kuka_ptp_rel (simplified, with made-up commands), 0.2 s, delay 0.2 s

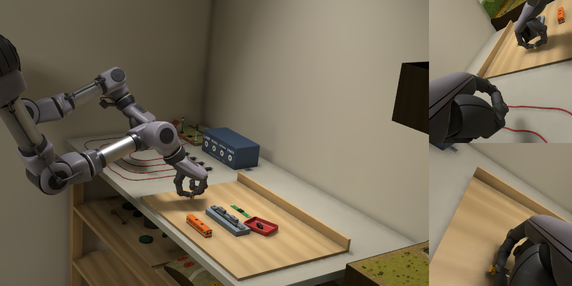R joints 23 -5 84 -21 -73 26, 601 -276 20, 0 0 -100, 91 -42 0, 0, tips 15 35 108, 22 55 109, 5 44 65, -12 41 58, -27 38 53. L joints 37 -18 75 19 -85 -48, 622 12 81, 4 -11 -99, -52 85 -12, 0, tips 33 -78 95, 26 -110 121, 5 -40 64, -11 -37 59, -27 -36 54. Torso joints 743. Base. Camera -501 -1605 769, 63 71 -32, 77 -64 9

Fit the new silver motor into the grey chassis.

R: PTP_REL {A1 0.06, A2 -0.01, A3 0.11, A4 0.01, A5 -0.15, A6 -0.05}
R: SET_middle({middle_x 0.0, middle_y 1.0, middle_z -0.6})
R: SET_ring({ring_x -0.2, ring_y 1.2, ring_z -0.3})
R: SET_little({little_x -0.3, little_y 1.0, little_z -1.2})
